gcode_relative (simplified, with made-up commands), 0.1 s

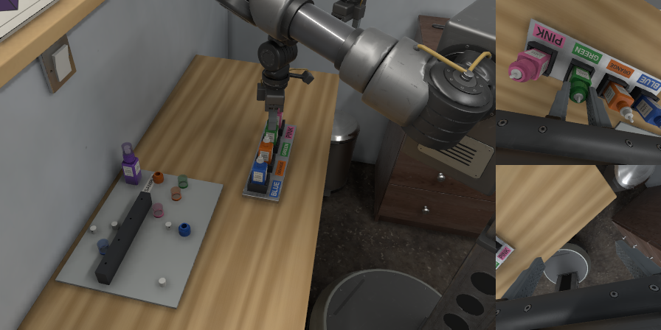R 541 -265 204, 0 0 -100, 0 -100 0, 110. L 506 102 102, 0 0 -100, -65 76 0, 25. Base. Camera -69 847 815, 48 -55 -68, -73 -68 3

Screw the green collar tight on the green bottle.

T2 G91 G1 X0.0 Y0.0 Z0.0 A0.0 B0.0 C0.0 S43.4
